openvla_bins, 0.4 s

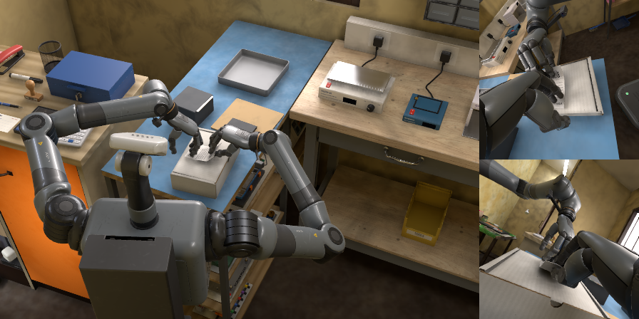R -87 -31 1904, -69 42 59, -65 -72 -24, 0, tips 18 32 122, 23 45 123, 6 45 123, -13 48 121. L -179 -29 1907, -17 78 60, -98 -5 -22, 40, tips 17 -18 123, 26 -75 125, 6 -75 124, -15 -75 121. Base. Camera 2282, -2 -72 -69

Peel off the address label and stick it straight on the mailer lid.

123 115 122 132 123 121 0 128 128 128 128 128 128 128 128 128 128 128 128 126 123 126 128 128 128 106 128 128 128 128 128 128 128 128 128 128 128 128 128 128 128
